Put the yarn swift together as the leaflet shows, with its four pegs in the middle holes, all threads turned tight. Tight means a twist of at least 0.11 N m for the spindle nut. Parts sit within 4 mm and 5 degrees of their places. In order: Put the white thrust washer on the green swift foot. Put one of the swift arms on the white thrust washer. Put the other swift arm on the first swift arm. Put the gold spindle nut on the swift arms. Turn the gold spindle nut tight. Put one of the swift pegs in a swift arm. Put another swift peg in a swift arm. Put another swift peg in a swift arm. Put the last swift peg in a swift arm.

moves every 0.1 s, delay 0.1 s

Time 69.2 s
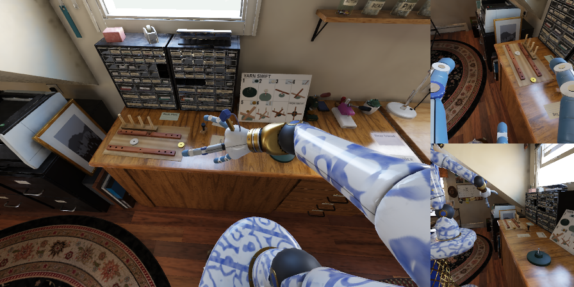C551 R489596330418548532554542573142t500418647i571541647m429541647e541529237

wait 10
B502503500
B506511500
B512522500
B517533500
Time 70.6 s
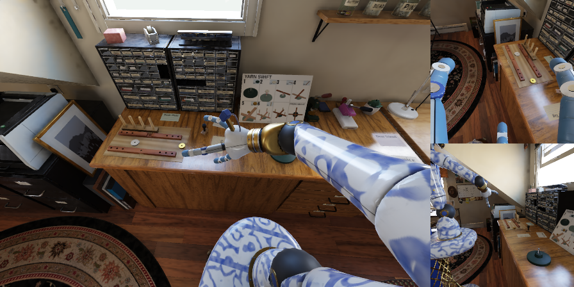C551 R489596330418548532554542573142t500418647i571541647m429541647e542530236

B522541500
B527549500
B530554500
B531557500
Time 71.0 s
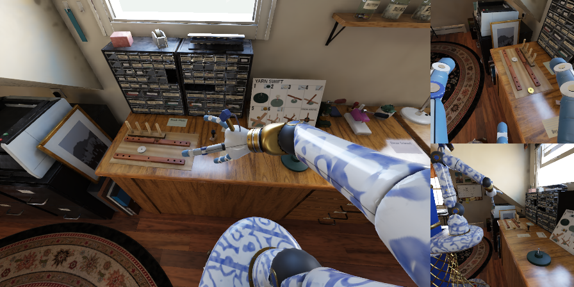C551 R489596330418548532554542573142t500418647i571541647m429541647e543529234

B531558500
B530556500
B528553500
B525546500
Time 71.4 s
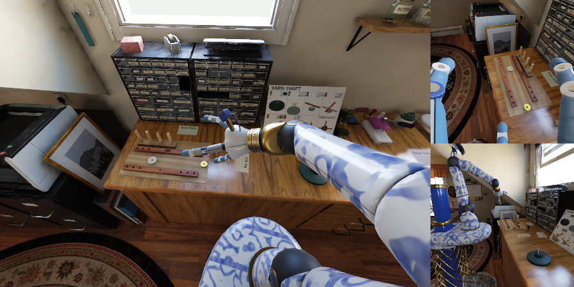C551 R489596330418548532554542573142t500418647i571541647m429541647e544529234

B520538500
B515528500
B509516500
hold
